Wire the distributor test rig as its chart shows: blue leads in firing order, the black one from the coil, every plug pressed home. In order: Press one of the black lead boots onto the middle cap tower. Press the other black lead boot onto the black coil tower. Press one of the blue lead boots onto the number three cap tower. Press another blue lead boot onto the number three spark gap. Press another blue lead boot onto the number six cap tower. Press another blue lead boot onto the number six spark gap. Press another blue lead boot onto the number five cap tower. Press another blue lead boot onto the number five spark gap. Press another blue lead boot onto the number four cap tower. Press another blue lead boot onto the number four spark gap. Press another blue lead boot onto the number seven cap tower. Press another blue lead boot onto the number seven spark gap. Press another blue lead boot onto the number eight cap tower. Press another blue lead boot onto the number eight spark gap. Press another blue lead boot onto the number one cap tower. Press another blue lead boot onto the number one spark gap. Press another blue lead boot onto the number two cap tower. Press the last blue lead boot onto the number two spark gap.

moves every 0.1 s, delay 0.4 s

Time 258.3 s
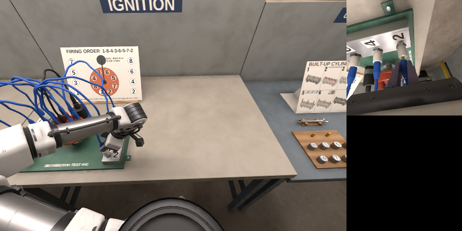C547 R433633332435576498503501400016e415557270 E498547

R500511500
R500512500
R500511500
hold
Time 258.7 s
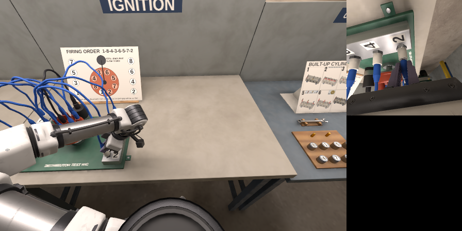C547 R433635332435576498503500400016e415557271 E498547

R500512500
R500502500500500499500
hold
hold
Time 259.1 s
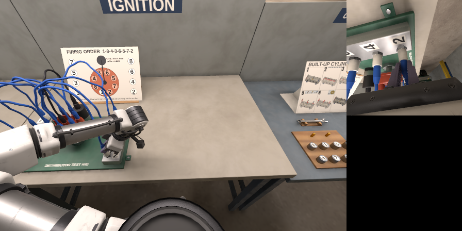C547 R433636332434575498503500400016e415559272 E498547

hold
hold
hold
R500502500500500498500
R500502500500500498513
